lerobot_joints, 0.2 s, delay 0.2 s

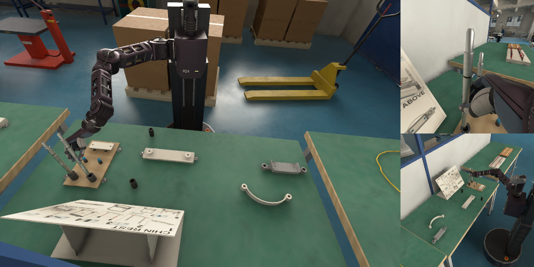R joints 102 49 -121 63 -128 57 -42, 666 -465 167, 64 0 -77, 0 -100 0, 7, tips 12 32 105, 19 52 105, 2 52 104, -8 33 56, -18 33 50. Torso joints 556. Base. Camera 1095 -85 741, -67 12 -73, 11 99 6
{"j1.pos": 102.1, "j2.pos": 49.3, "j3.pos": -121.1, "j4.pos": 63.5, "j5.pos": -127.7, "j6.pos": 56.5, "j7.pos": -41.8, "grip.pos": 9, "thumb_x.pos": 12.1, "thumb_y.pos": 31.9, "thumb_z.pos": 104.7, "index_x.pos": 18.7, "index_y.pos": 51.5, "index_z.pos": 104.5, "middle_x.pos": 2.5, "middle_y.pos": 51.8, "middle_z.pos": 103.8, "ring_x.pos": -8.3, "ring_y.pos": 33.5, "ring_z.pos": 55.9, "little_x.pos": -18.2, "little_y.pos": 33.0, "little_z.pos": 50.3, "t1.pos": 556.2, "forward.pos": 0.0, "left.pos": 0.0, "turn_left.pos": 0.0}

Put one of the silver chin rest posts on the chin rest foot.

{"j1.pos": 103.1, "j2.pos": 50.0, "j3.pos": -121.0, "j4.pos": 66.5, "j5.pos": -128.5, "j6.pos": 57.5, "j7.pos": -41.2, "grip.pos": 0, "thumb_x.pos": 12.2, "thumb_y.pos": 41.2, "thumb_z.pos": 101.6, "index_x.pos": 18.4, "index_y.pos": 48.7, "index_z.pos": 103.6, "middle_x.pos": 3.3, "middle_y.pos": 47.3, "middle_z.pos": 102.0, "ring_x.pos": -8.4, "ring_y.pos": 33.5, "ring_z.pos": 56.0, "little_x.pos": -18.1, "little_y.pos": 33.1, "little_z.pos": 50.3, "t1.pos": 556.2, "forward.pos": 0.0, "left.pos": 0.0, "turn_left.pos": 0.0}
